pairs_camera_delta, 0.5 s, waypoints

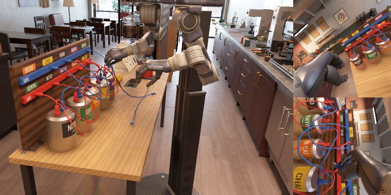R -231 -211 1552, -61 43 66, -73 0 -68, 12, tips 15 36 124, 21 63 126, 4 62 126, -13 56 122, -28 57 109. L -10 -68 1058, -49 75 45, 86 50 10, 26, tips 15 -26 124, 21 -67 125, 4 -67 125, -12 -68 122, -28 -69 109. Base. Camera 734, 4 -93 -37

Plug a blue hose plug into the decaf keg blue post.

R: position x=+10 y=+0 z=-14 rotation rx=+0.5 ry=-0.2 rz=+0.4 grip=-12 thumb thumb_x=+2 thumb_y=+21 thumb_z=-8 index index_x=-1 index_y=-14 index_z=-5 middle middle_x=+0 middle_y=-8 middle_z=-3 ring ring_x=+0 ring_y=-1 ring_z=+0 | L: position x=+10 y=+8 z=-11 rotation rx=+0.6 ry=-0.1 rz=+0.4 grip=+1 thumb thumb_x=+0 thumb_y=+0 thumb_z=+0 index index_x=+0 index_y=-1 index_z=+0 middle middle_x=+0 middle_y=+0 middle_z=+0 ring ring_x=+0 ring_y=+0 ring_z=+0 little little_x=+0 little_y=+0 little_z=+0 | base forward=+0 left=+0 turn_left=+0.0
